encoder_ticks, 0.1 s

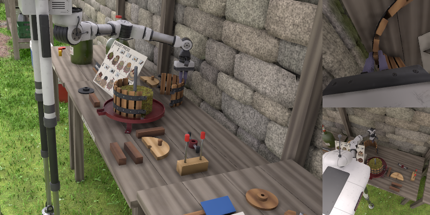R joints -32 87 102 54 85 79 76, 903 58 116, 0 -1 -100, -99 14 0, 13. Torso joints 670. Base. Camera -80 -1668 794, 41 82 -40, 91 -42 7
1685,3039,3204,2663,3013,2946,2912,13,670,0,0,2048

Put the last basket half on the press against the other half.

1679,3060,3195,2680,3004,2965,2904,0,670,0,0,2048
